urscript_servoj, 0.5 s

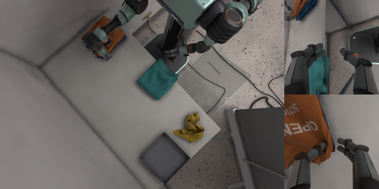R joints 4 -9 91 -5 -102 -82, 413 -170 73, -11 7 -99, 14 99 5, 29, tips 0 -23 145, 12 22 147, -12 22 147. L joints -65 -3 107 77 -35 -83, 98 93 45, 49 -55 -68, -79 6 -62, 43, tips 0 31 146, 12 -30 147, -12 -30 146. Torso joints 870. Base. Camera 513 274 1322, -7 -7 -99, -74 68 0
servoj([0.0689, -0.1512, 1.5967, -0.0833, -1.7740, -1.4233]) # right
rq_move(197) # right
set_thumb([0.000, -0.023, 0.145]) # right
set_index([0.012, 0.022, 0.147]) # right
set_middle([-0.012, 0.022, 0.147]) # right
servoj([-1.1318, -0.0598, 1.8715, 1.3507, -0.6108, -1.4454]) # left
rq_move(167) # left
set_thumb([0.000, 0.031, 0.146]) # left
set_index([0.012, -0.030, 0.147]) # left
set_middle([-0.012, -0.030, 0.146]) # left
set_torso([0.870])
set_base([0.000, 0.000, 0.0000])

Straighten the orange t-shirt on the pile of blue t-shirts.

servoj([0.0689, -0.1298, 1.6836, -0.0654, -1.8574, -1.4247]) # right
rq_move(198) # right
set_middle([-0.012, -0.030, 0.147]) # left
set_base([0.000, 0.000, 0.0001])
